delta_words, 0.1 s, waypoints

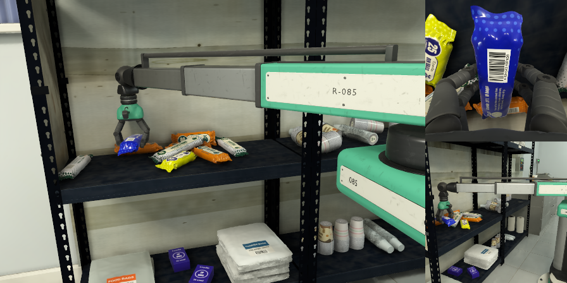R -306 326 1273, 0 100 0, -100 0 -5, 53, tips 18 -34 147, 18 35 147, -18 35 147, -18 -35 147. Camera 412, -1 25 97, 100 4 0

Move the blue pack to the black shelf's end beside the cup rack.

R up 27 close 14t500502500i500496500m500496500r500504500
